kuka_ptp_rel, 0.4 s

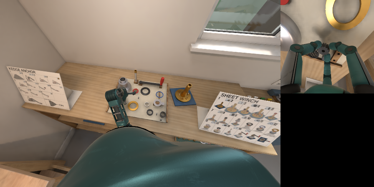R joints -4 13 119 -26 -93 -142, 495 -12 59, 16 5 -99, -74 67 -8, 27, tips 0 -25 153, 12 7 152, -23 13 154. Torso joints 622. Base. Camera 97 -24 705, 53 -19 -83, -33 -94 0

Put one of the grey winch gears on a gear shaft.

PTP_REL {A1 8.42, A2 4.04, A3 -2.23, A4 -5.06, A5 -4.80, A6 3.31}
GRIP(12.7)
